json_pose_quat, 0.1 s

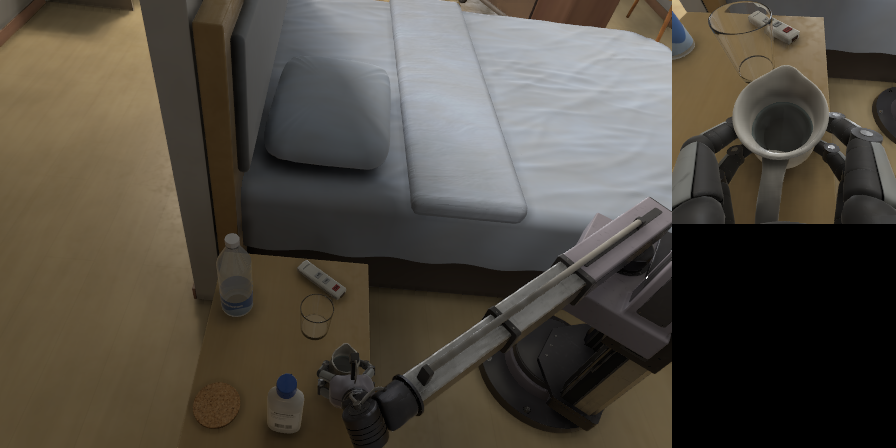R 456 769 608, 50 -53 -68, -73 -68 0, 58, tips 19 -38 146, 18 36 146, -18 37 146, -18 -40 146. Camera 258 1239 1647, 34 -58 -74, -79 -60 10
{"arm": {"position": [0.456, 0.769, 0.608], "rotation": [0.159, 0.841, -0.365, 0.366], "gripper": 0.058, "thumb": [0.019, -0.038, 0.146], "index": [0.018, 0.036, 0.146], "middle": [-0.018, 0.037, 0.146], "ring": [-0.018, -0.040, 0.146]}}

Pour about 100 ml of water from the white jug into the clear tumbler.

{"arm": {"position": [0.456, 0.769, 0.616], "rotation": [0.160, 0.841, -0.365, 0.367], "gripper": 0.043, "thumb": [0.018, -0.009, 0.138], "index": [0.018, -0.006, 0.131], "middle": [-0.018, -0.004, 0.132], "ring": [-0.018, 0.002, 0.133]}}
